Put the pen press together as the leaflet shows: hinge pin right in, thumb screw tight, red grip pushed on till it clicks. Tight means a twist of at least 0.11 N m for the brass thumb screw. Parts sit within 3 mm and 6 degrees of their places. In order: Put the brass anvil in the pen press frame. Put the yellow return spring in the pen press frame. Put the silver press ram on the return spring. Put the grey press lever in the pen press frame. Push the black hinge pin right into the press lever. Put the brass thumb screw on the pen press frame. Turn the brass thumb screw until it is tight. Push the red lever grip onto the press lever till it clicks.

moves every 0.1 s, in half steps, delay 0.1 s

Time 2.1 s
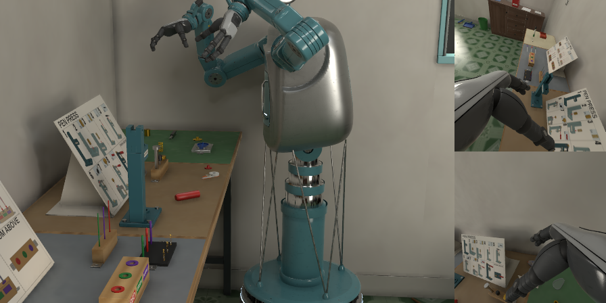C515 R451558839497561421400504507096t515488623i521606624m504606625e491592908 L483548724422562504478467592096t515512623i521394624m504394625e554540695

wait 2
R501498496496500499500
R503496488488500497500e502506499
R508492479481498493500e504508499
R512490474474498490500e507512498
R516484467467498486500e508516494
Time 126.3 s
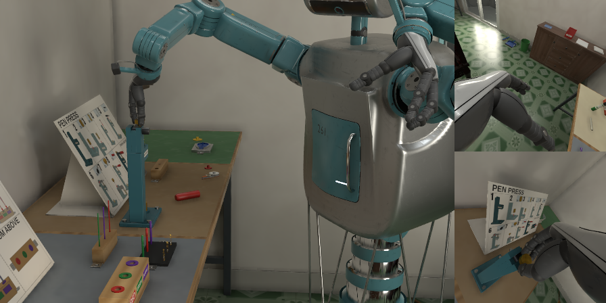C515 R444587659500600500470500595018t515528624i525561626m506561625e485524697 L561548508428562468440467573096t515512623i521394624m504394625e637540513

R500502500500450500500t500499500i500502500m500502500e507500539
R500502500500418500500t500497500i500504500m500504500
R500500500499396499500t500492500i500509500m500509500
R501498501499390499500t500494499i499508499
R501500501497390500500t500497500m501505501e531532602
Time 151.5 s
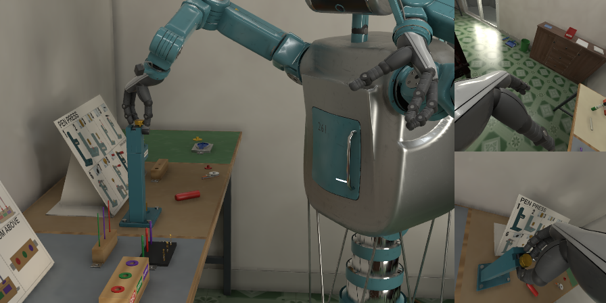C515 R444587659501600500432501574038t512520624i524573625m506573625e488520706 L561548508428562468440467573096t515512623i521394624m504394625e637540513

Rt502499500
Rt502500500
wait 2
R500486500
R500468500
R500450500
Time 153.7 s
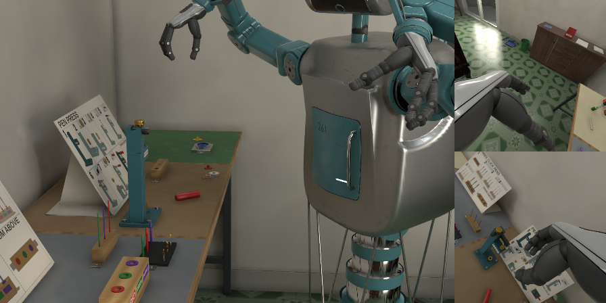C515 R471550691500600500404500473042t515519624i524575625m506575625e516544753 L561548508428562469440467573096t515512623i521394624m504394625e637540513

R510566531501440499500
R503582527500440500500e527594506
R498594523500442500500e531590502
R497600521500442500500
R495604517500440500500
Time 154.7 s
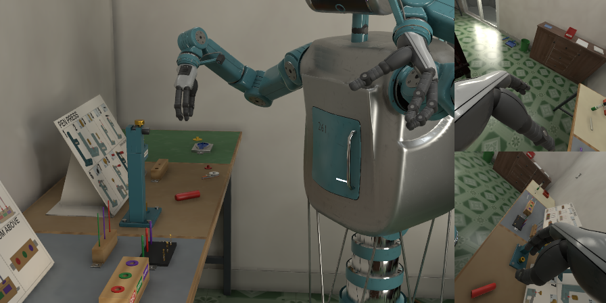C515 R472595703500600500478500403042t515519624i524575625m506575625e528584754 L561548508428562468440467573096t515512623i521394624m504394625e637540513

R495606520500440500500
R495608520501440501500e483490498
R494604519500444503500e476486497
R495596517500452503500e473494491
R495574514501462501500
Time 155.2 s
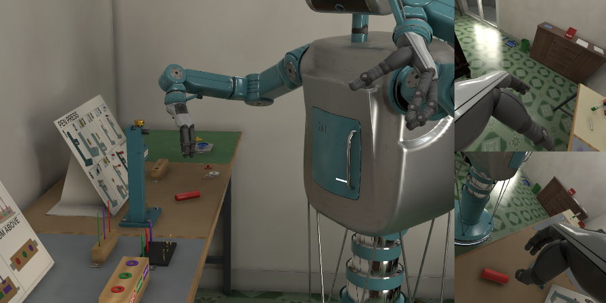C515 R471620708501600500526500403042t515519624i524575625m506575625e525583753 L561548508428562468440467573096t515512623i521394624m504394625e637540513

R496552510501474501500
R499528504500486500500
R501512501500494500500
hold
hold
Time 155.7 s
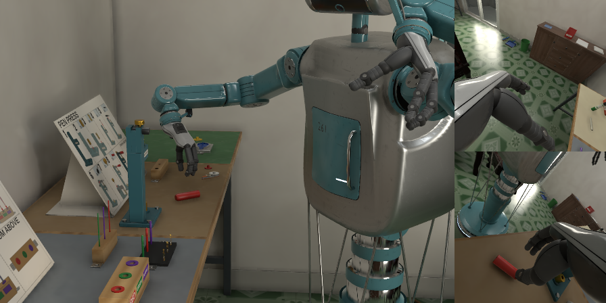C515 R470635710501600500550499413042t515519624i524575625m506575625e521584750 L561548508428562468440467573096t515512623i521394624m504394625e637540513

hold
R499514499t500501500
R499534499t500505500i500498500m500498500
R499552499t500501500i500499500m500499500
R500560500t500503500i500499500m500498500
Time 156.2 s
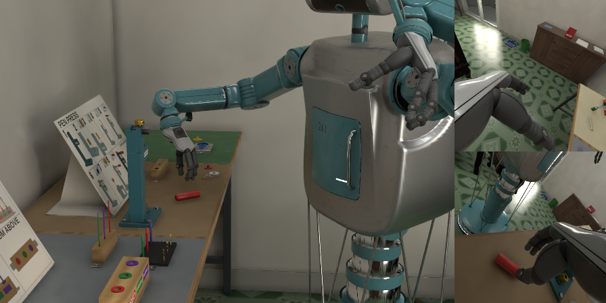C515 R470640710500600500550500413038t515521624i524574625m506574625e521586750 L561548508428562468440467573096t515512623i521394624m504394625e637540513

R500556500500500503500t500499500m500500501
R501548499t500499500m500500501
R501538499m500501500
R499528499m500500499
R500516500
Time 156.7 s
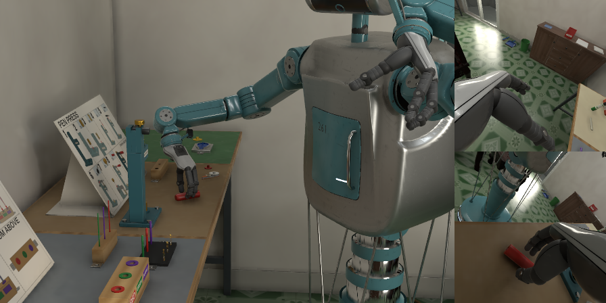C515 R470652710500600500550500413039t515520624i524574625m506574626e522592747 L561548508428562468440467573096t515512623i521394624m504394625e637540513

R500506500
hold
hold
R501500501501500499500t500505500i500496500m500496500
R501502501
Rt500505500i500496500m500496500
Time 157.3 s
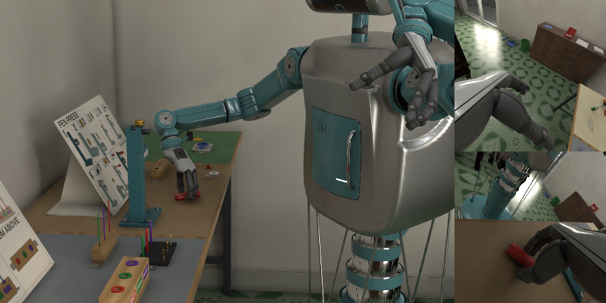C515 R470654710500600500550500413035t515522624i524572625m506572625e521593746 L561548508428562468440467573096t515512623i521394624m504394625e637540513

Rt500504500i500496500m500496500
Rt500504500i500496500m500496500
Rt500504500i500496500m500496500
Rt500504500i500496500m500496500
Rt500504500i500496500m500496500
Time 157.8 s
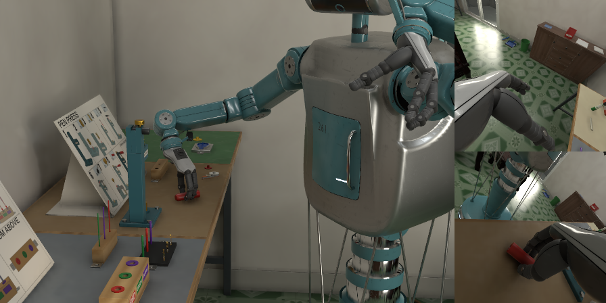C515 R470654710500600501550500413022t515529624i524566625m506566625e521593746 L561548508428562468440467573096t515512623i521394624m504394625e637540513

Rt500504500i500496500m500496500
Rt500499500i500496500m500501500
Rt500505498i500498499m500498499
Rt501516495i499494498m500494497
Rt502525491i498491497m499489496
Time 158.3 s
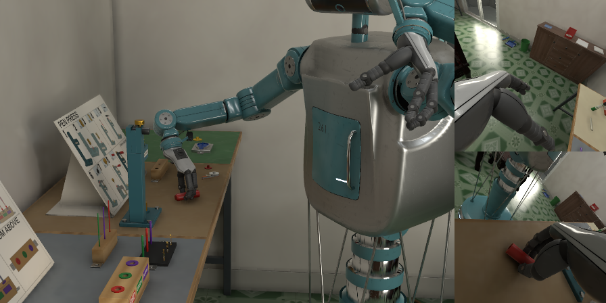C515 R470654710500600501550500413018t515531624i524563625m506563625e521593746 L561548508428562468440467573096t515512623i521394624m504394625e637540513

R500492500t503525490i498489496m499488495
R500476500t503524491i498488496
R500456500
R500442500497502500500
R494440500497512500500
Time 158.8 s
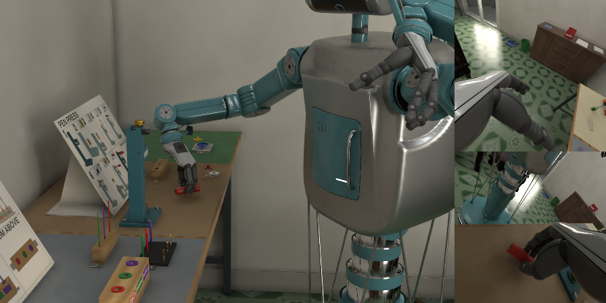C515 R470649710500600501550500413015t515533624i523563625m506563625e521591747 L561548508428562468440467573096t515512623i521394624m504394625e637540513

R489450498496526502500
R483456495494538503500
R480456492494548503500
R478454491494554503500
R479454494493556505500
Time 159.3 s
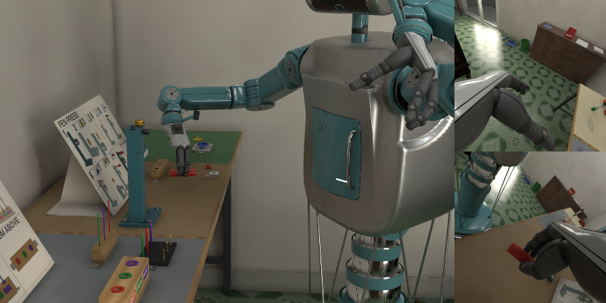C515 R466635709497600497521498402015t515533624i523563625m506563625e526587751 L561548508428562468440467573096t515512623i521394624m504394625e637540513

R479456494493556505500
R481458494492554503500
R481460494492554503500
R481460494493556505500
R480460492493556505500
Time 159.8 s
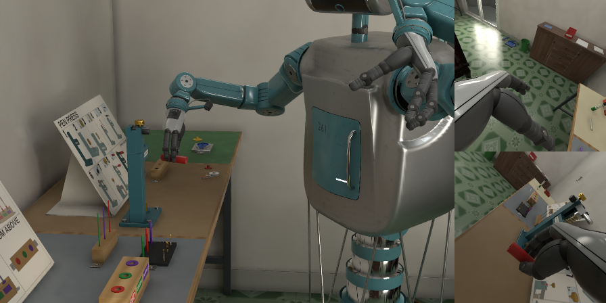C515 R461623707491599493472491404015t515533624i523563625m506563625e535591753 L561548508428562468440467573096t515512623i521394624m504394625e637540513

R483460492492556506500e526508502
R483460492492556506500e523506502
R483460492493554505500e514506499
R480460492493554505500t502523491i499487495
R480460492492556503500
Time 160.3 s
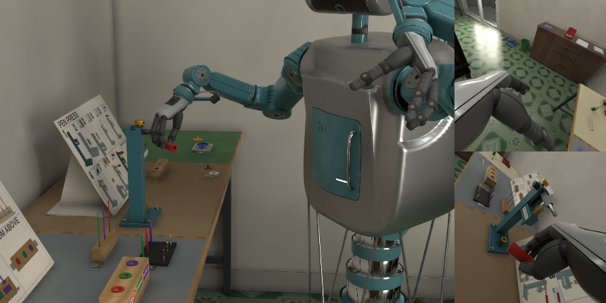C515 R456613705484598494430484430015t515533624i523563625m506563625e541593753 L561548508428562468440467573096t515512623i521394624m504394625e637540513

R481458491492556503500
R481458491493556505500
R480456490493556505500
R478456491493556505500
R478456491493552505500
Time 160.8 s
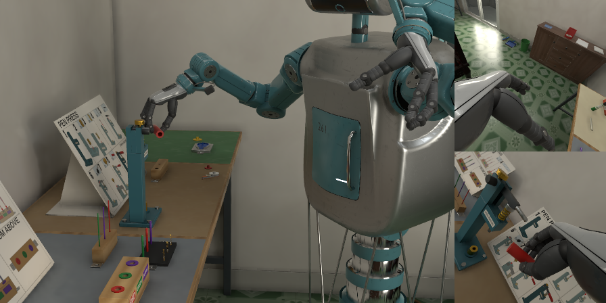C515 R450602703478597497406478474015t515533624i524562625m506563625e536592752 L561548508428562468440467573096t515512623i521394624m504394625e637540513

R480460492493546505500
R484466494494538503500
R488476495496526502500
R494484497499516501500
hold
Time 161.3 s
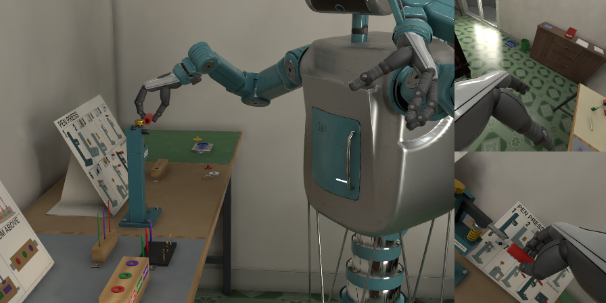C515 R446593702474597501404474507015t515533624i524562625m506563625e524583752 L561548508428562468440467573096t515512623i521394624m504394625e637540513

R499498499
hold
R500500500
R501500499
R497502489
R494502480
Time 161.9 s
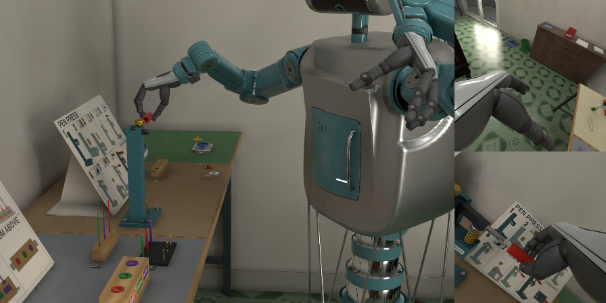C515 R446593702474597501404474509015t515533624i524562625m506563625e523582752 L561548508428562468440467573096t515512623i521394624m504394625e637540513

R492502479
R495500482
R498500485
R499500486
R500500492
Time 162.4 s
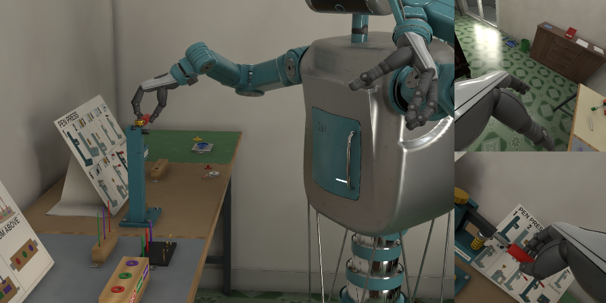C515 R445593697474597502404474509015t515533624i524562625m506563625e519576753 L561548508428562468440467573096t515512623i521394624m504394625e637540513

hold
hold
R499500486t503526489i497486495m499486494
R497500473t504528488i497485495m499485493
R497498468e473454494
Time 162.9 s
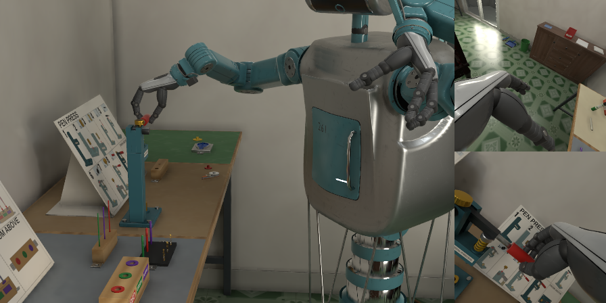C515 R445593696474597501404474509015t515533624i524562625m506563625e518573753 L561548508428562468440467573096t515512623i521394624m504394625e637540513

R497500468e469496480
R499500472t504529488i498484494e472526474
R498500476e478534477
R499500480e481528477
R499500480e484524479
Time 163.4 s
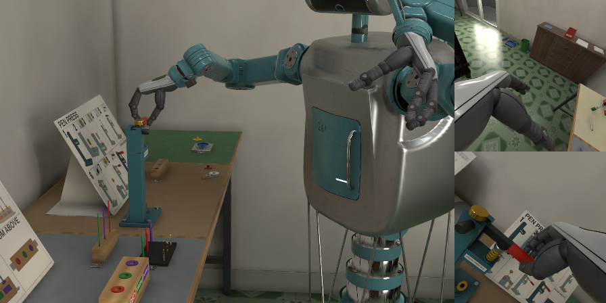C515 R444593688474597502404474509014t515533624i524562625m505562625e511572749 L561548508428562468440467573096t515512623i521394624m504394625e637540513

R499500475e482524478
R499500472e482524475
R500500476t506530487i498486495e488520481
Re494508492
R502500491
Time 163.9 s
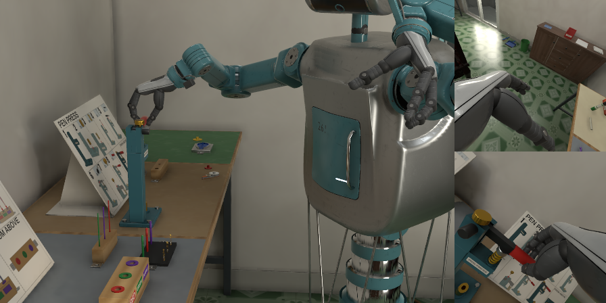C515 R443593686475597503404474510014t509533624i524561625m505562625e508576745 L561547509428562468440467573096t515512623i521394624m504394625e637540513

R503500497
R503500503
R503500508
R502500510
R500500511e510496507
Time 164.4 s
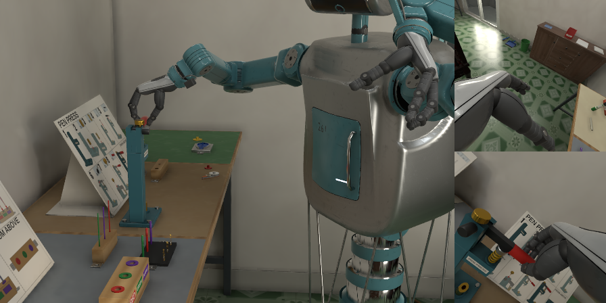C515 R444593687474597501404474509014t511533624i524562625m505562625e510572748 L561548508428562468439467573096t515512623i521394624m504394625e637540513

R500500508e506502503
R500500508t505530487m500486494e504502501
Re503496503
hold
hold
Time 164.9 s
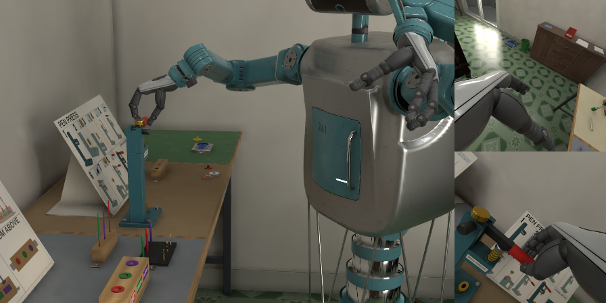C515 R444593687474597501404474508014t513533624i525562625m507562625e512572749 L561548508428562468440467573096t515512623i521394624m504394625e637540513

R499500504t501516495i498493498m499493497
R500500500t499500500i500499500m499500500
R500500500t500499500i500501500m500501500
Rt500499500i500502500m500501500
Rt501499500i500502500m500502500
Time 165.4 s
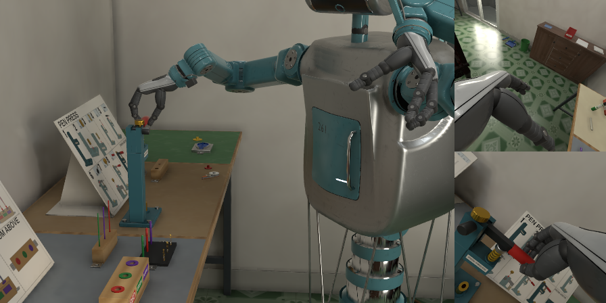C515 R444593687474597501404474509018t512531624i525563626m506563625e511573749 L561548508428562468440467573096t515512623i521394624m504394625e637540513

Rt500498500i500503500m500503500
Rt501490500i500508500m500509500
R500498500t502485500i500513500m500513500
R504486501t502483500i499516500m500517500
R507470501t501483500i499518500m500518500
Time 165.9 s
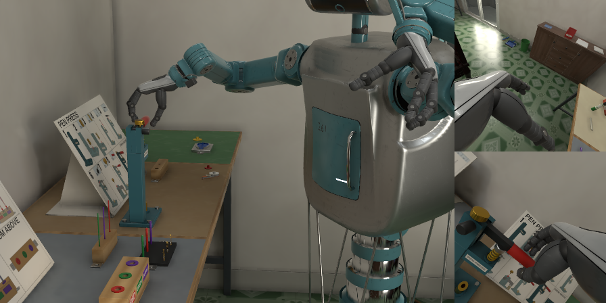C515 R444593688474597501404474509041t514519624i525575626m507575625e511573749 L561548508428562468440467573096t515512623i521394624m504394625e637540513

R513452501t500487500i499512500m500512500
R516440501t500492500
R519436509
R519436520
R521438530
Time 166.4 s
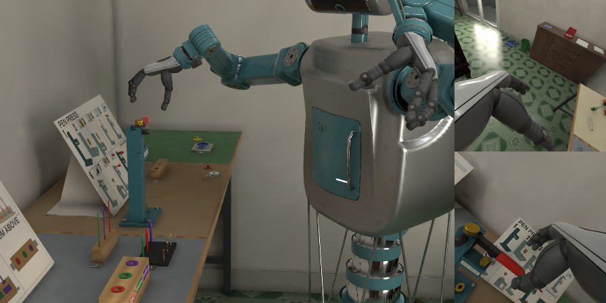C515 R447581688474597501404474509070t515504625i524589626m507589625e509569748 L561548508428562468440467573096t515512623i521394624m504394625e637540513

R521440533
R518452528
R511468521
R505486510
R502496504
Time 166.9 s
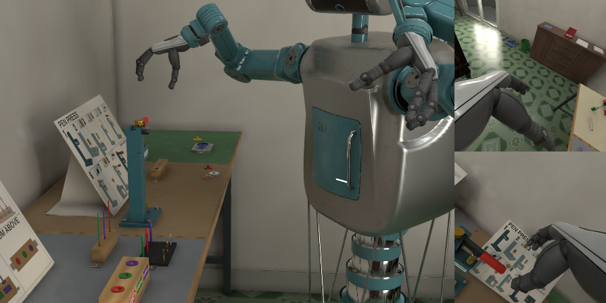C515 R452567695474597501404474509071t515504624i524589626m507589625e512564752 L561548508428562468440467573096t515512623i521394624m504394625e637540513

hold
hold
hold
hold
hold
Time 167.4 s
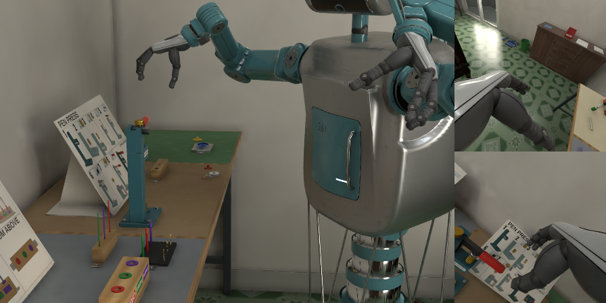C515 R452567696474597501404474509071t515504624i524589626m507589625e512564752 L561548508428562468440467573096t515512623i521394624m504394625e637540513

hold
hold
hold
hold
hold
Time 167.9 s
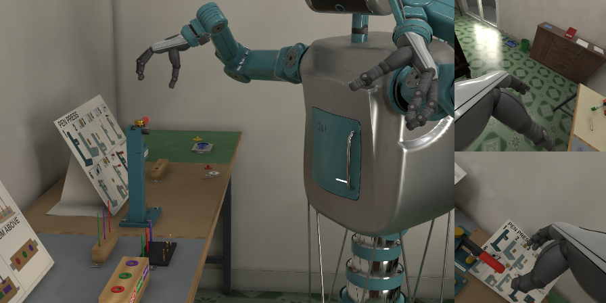C515 R452567696474597501404474509071t515504624i524589626m507589625e512564752 L561548508428562468440467573096t515512623i521394624m504394625e637540513

done
